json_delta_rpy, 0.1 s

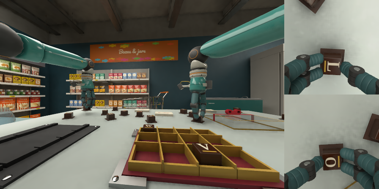R 612 -46 30, 1 0 -100, 91 -41 1, 22, tips 0 -19 144, 12 20 146, -12 20 146. L 578 516 47, 0 0 -100, 20 98 0, 22, tips 0 20 144, 12 -19 146, -12 -19 146. Base. Head 20 0. Camera 177 31 110, 94 35 0, 35 -94 0

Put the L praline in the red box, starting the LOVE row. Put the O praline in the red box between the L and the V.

{"right": {"grip": 0.06}, "left": {"position": {"x": -6.0, "y": -10.3, "z": 9.2}, "rotation": {"roll": 0.5, "pitch": 0.1, "yaw": -0.5}, "grip": 0.06}}
